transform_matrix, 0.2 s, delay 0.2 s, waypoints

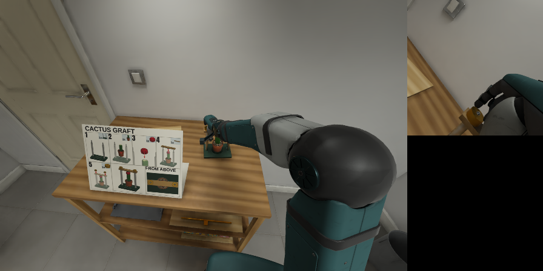R 584 315 165, 32 18 -93, 81 46 37, 51, tips 15 1 125, 15 91 126, 6 44 74. Base. Head 14 43. Camera 21 194 674, 71 18 -68, 25 -97 0
matrix: -0.494 0.807 0.325 0.584 0.869 0.459 0.184 0.315 -0.001 0.373 -0.928 0.165; gripper: 0.051; thumb: 0.015 0.001 0.125; index: 0.015 0.091 0.126; middle: 0.006 0.044 0.074
base: 0.000 0.000 0.000
head: 0.248 0.752

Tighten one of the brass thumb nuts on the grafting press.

matrix: -0.502 0.820 0.275 0.586 0.865 0.479 0.149 0.316 -0.009 0.313 -0.950 0.169; gripper: 0.038; thumb: 0.015 0.012 0.125; index: 0.015 0.080 0.126; middle: 0.006 0.044 0.075
base: 0.000 0.000 0.001
